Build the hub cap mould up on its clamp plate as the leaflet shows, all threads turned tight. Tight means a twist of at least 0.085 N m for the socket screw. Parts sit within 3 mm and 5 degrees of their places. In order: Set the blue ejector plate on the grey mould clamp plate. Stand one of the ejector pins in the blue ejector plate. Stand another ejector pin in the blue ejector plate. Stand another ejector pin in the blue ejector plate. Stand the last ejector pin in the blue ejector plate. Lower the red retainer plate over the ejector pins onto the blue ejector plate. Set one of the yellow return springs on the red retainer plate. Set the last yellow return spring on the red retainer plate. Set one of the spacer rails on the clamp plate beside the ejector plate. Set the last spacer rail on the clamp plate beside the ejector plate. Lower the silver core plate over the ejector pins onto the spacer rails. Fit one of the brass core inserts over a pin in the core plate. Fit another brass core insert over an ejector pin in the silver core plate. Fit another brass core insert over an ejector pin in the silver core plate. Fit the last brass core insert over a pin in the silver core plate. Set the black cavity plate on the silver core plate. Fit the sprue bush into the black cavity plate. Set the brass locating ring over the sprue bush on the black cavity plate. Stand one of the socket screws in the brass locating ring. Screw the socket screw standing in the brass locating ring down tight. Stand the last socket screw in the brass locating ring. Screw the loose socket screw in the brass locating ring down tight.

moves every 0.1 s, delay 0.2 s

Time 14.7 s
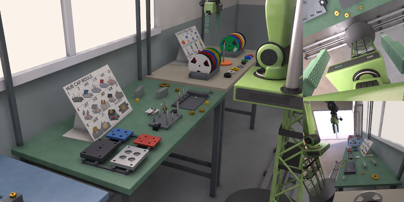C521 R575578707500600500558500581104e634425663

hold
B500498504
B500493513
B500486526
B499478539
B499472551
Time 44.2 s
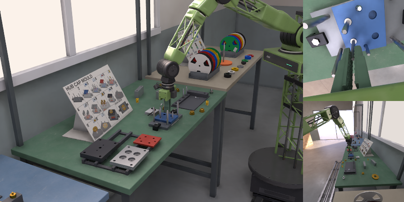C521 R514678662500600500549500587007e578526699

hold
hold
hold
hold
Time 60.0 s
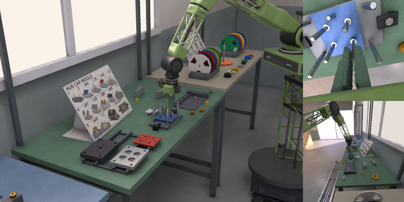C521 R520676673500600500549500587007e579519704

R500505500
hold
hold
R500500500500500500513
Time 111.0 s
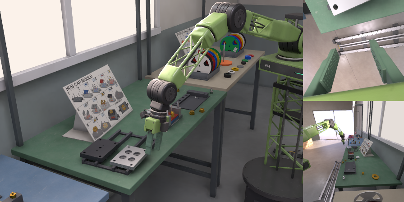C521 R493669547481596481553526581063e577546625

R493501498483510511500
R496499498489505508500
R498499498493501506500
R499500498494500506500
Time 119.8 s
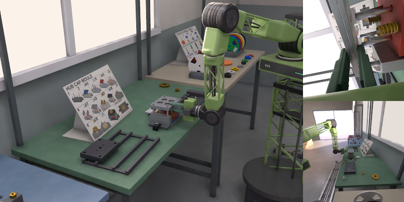C521 R514665662412499548499600500016e570550632

R500504500
R500504500
R500504500
R500505500
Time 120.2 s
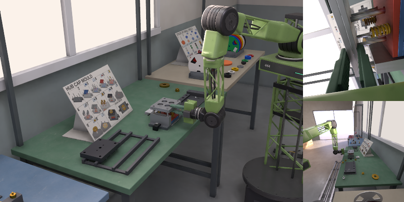C521 R514667662412499548499600500016e570552631

R500505500
R500504500
R500503500
R500504500
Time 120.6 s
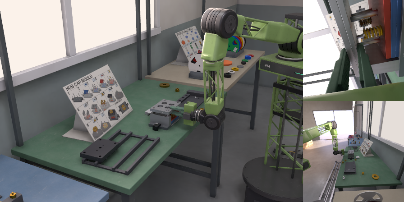C521 R514670662412499548499600500016e569555631

R500504500
R500504500
hold
hold
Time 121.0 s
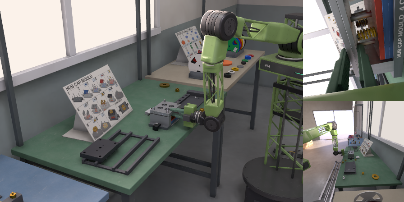C521 R514672662412499548499600500016e569558630

R501501501500500500510
hold
hold
hold
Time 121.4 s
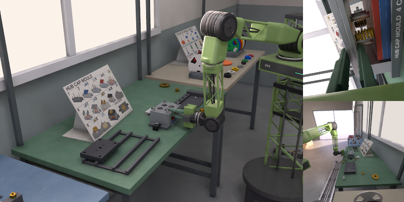C521 R514673662412499548499600500016e569558630

R500499499
R506500496
R513500493
R515497492
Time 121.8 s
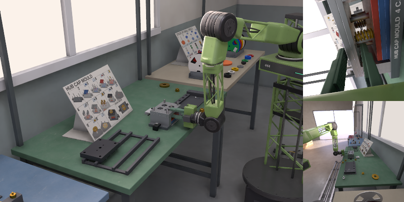C521 R515673662412499548499600501026e569558630

R512493493
R507482496
R502470499
R500465501
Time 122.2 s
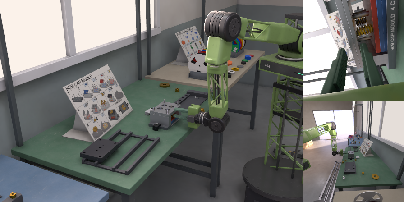C521 R520672659412499547499600501026e573557626

R500470500
R500482500
R500493500
hold
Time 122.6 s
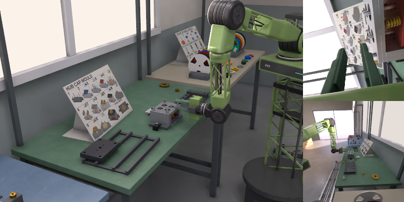C521 R521659658412499548499600500026e576544628

hold
B499499499
B494497494
B483492483
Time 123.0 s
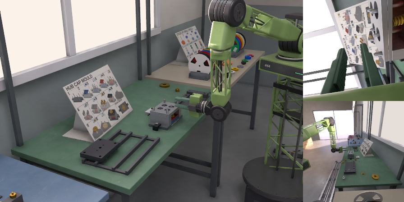C521 R521657658412499548499600501026e576542628

B470486469
B458480458
B451474450
B448470446
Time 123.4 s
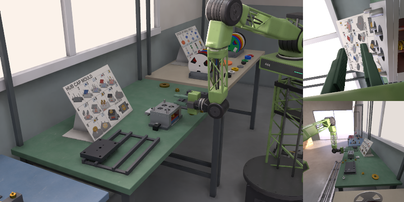C521 R520657674415499552499600501026e574542641

B449469445
B454469448
B461470455
B470476464
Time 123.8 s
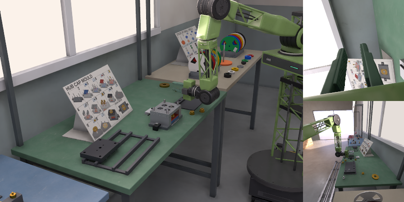C521 R522657721423499563499600501026e571542687

B481484476
B493493490
hold
hold
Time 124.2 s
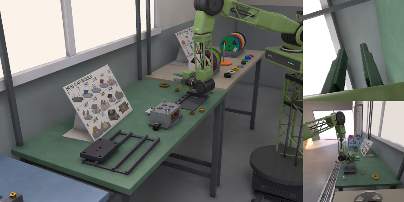C521 R527657766431499573499600501026e570542720

hold
hold
hold
R499503507494494490511
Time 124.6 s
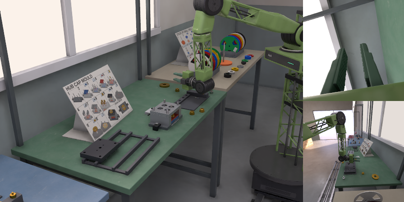C521 R527657766432499573499600501026e570542720

R499507513489489479500
R501507517487486475500
R501510514486485474500
R502511514486485474500
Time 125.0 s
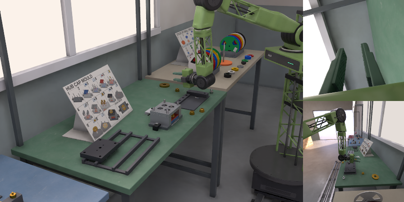C521 R527659770427515567514599494034e571534726

R504510514487484474500
R504513514488482474500
R505513515489481474500
R505513514491480475500
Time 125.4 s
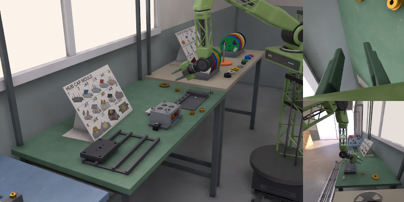C521 R528663775428554543552584484037e574514748

R506514513493478476500
R506516513496477477500
R507517513498476477500
R507518511499478477500
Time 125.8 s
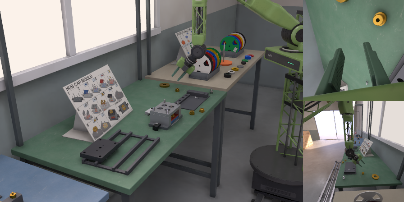C521 R530669781444582516582557495037e577502772

R507519510500481476500
R507521507500489475500
R508521505500496474500
R506514502500499480500
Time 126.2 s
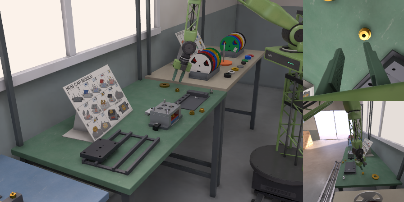C521 R533676786469595502593531520037e575503786

R503505500
R502501500500500498500
hold
hold
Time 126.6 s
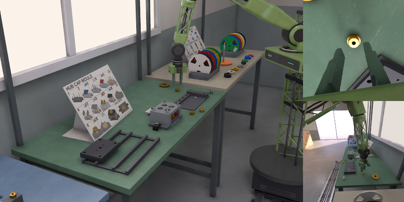C521 R536683788500600500596500527037e571509787

R500507500
R500518501
R499523501
R500520501
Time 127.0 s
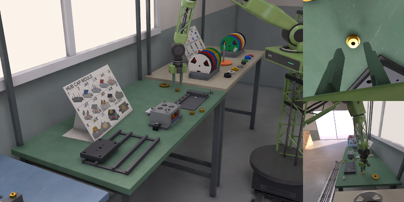C521 R536684788500600500596500527037e571511787

R501512500
hold
hold
R500500500500500500473
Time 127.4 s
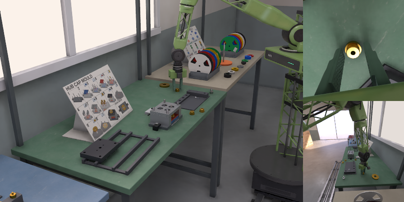C521 R536692788500600500596500527037e567517788

hold
R500500500
hold
hold
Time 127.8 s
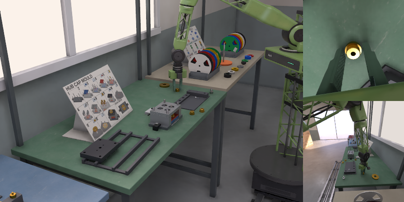C521 R536693788500600500596500527029e567518788

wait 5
R499500500
R499500499
hold
hold
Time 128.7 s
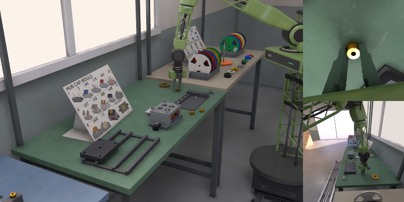C521 R536692788500600500596500527023e567518788

hold
R499485495
R497471487
R494466473
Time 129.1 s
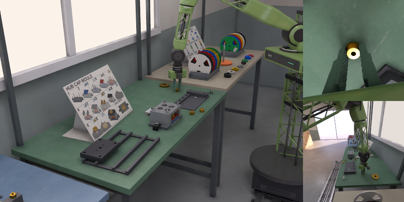C521 R536692788500600500596500527023e567518788

R489471461
R487477453
R488481451
R487485451
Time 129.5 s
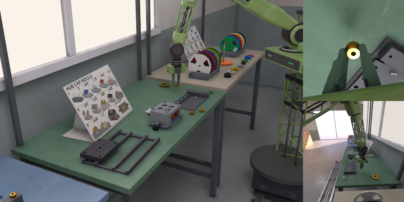C521 R532679775500600500596500527023e573508779

R486486450
R487487449
R487489449
R487491449
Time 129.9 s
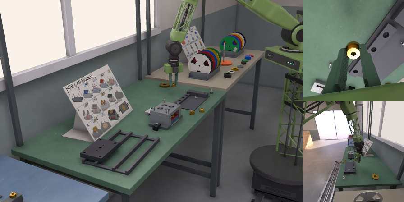C521 R527672753500600500596500527023e576505763

R487492449
R487492448
R486493448
R486494448
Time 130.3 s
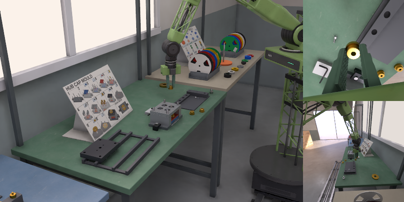C521 R521668731500600501596500527023e579506748

R487495448
R487495448
R487496449
R486497449
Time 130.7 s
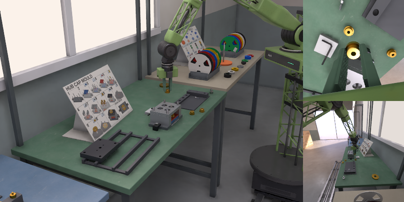C521 R515666708500600501596499527023e581510734

R486498448
R487499448
R488501449
R488506455
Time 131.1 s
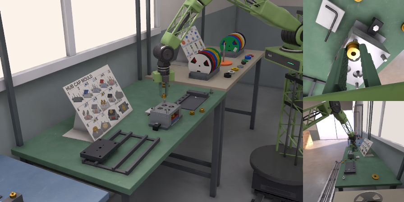C521 R509664685500600501596499527023e582517722

R490508464
R495506479
hold
hold
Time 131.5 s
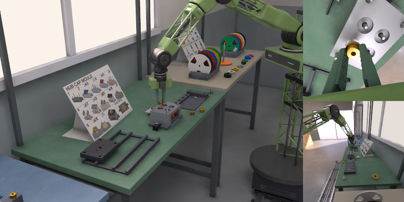C521 R505667667500600501596499527023e582527710

hold
hold
R499502501
R499504501
R499506501
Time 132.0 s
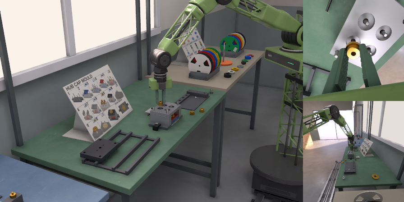C521 R505667667500600500596500527023e582528709

R499505501
R500505501
R500506500
R500506500
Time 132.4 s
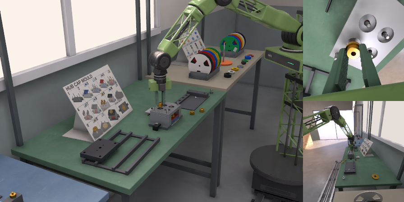C521 R504669667500600500596500527023e581530709

R500505500
R500505500
R500506500
R500506500
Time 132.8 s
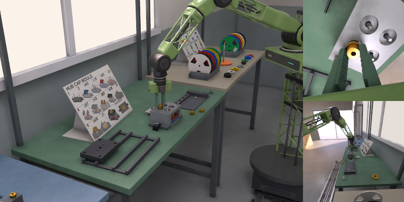C521 R504671668500600500596500527023e580532709

R500506500
R500504500
R500502500
hold
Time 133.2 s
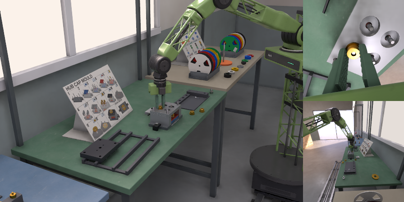C521 R504674668500600500596500527022e580533709

hold
R500501500500500500510
R500501500500500500508
hold
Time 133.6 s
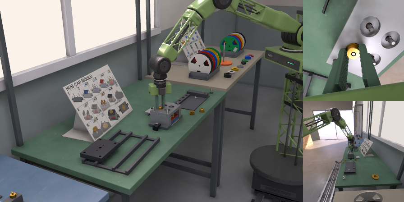C521 R504674668500600500596500527022e579534709

hold
R500494501
R500482502500499500500
R502477513500495500507
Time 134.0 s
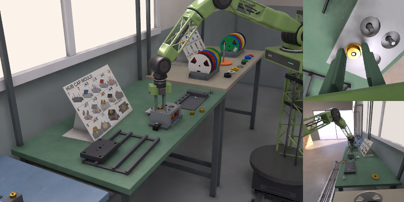C521 R504674668500600500596500527030e579534709

R506483530500490500500
R508493544500487500500
R509500548500486500500
R509506548500486499500
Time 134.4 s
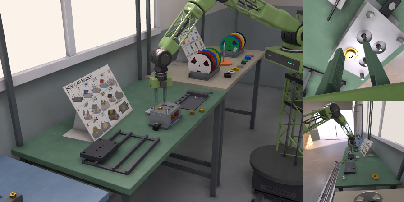C521 R506667676500600500593500537037e581525713

R509512548500485499500
R509517546500485500500
R509522544500486500500
R507527535501487500500
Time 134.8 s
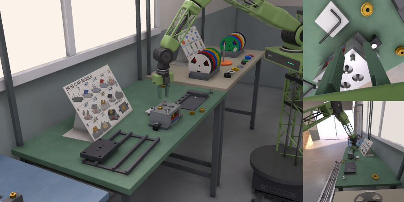C521 R510670697500600499582500557037e579519725

R504529524501489500500
R503522512500492500500
R501511505
hold
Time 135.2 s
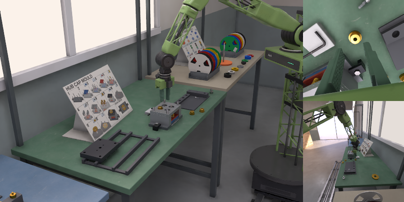C521 R513682710500600500571500571037e574522733

hold
hold
hold
R499511500
R499522501
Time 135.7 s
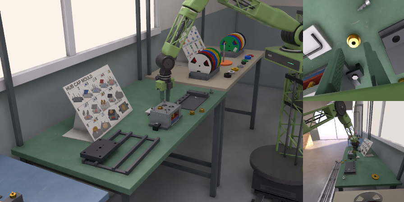C521 R513683711500600500570500572037e573524733

R499524501
R500517501
R501508500
R500503500
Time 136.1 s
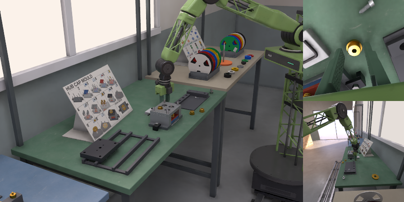C521 R512691712500600500570500572037e571529733

hold
R500500500500500500473
hold
hold
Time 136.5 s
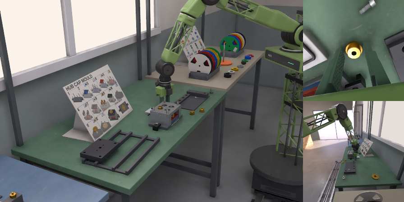C521 R512692712500600500570500572037e570531732

hold
hold
hold
hold
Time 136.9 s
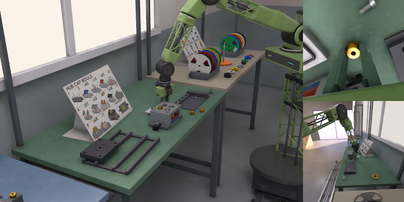C521 R512692711500600500570500572023e570531732

hold
R500485499
R500470496
R501459488
R501458480
R500460471
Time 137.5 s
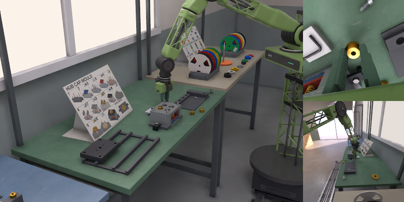C521 R512684710500600500570501572023e572526733

R501465464
R501472459
R501477456
R502482454
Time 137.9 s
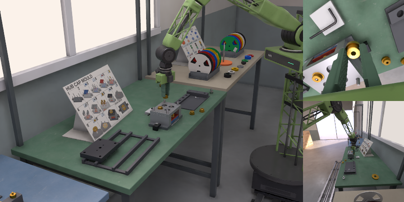C521 R513668697500600500570500572023e580516727

R502488452
R501495451
R501502453
R501512463
